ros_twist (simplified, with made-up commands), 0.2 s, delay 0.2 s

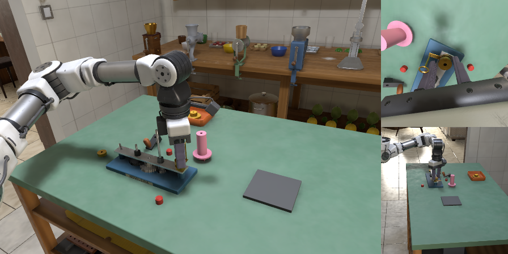R 561 -259 72, 0 0 -100, -88 -48 0, 35. Base. Camera 51 -495 458, 82 33 -47, 34 -94 -6

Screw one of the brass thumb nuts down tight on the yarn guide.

twist: {linear: {x: -0.002, y: -0.001, z: 0.001}, angular: {x: 0.00, y: -0.01, z: 2.12}}
gripper: {position: 0.035}
cmd_vel: {linear: {x: 0.000, y: 0.000}, angular: {z: 0.00}}
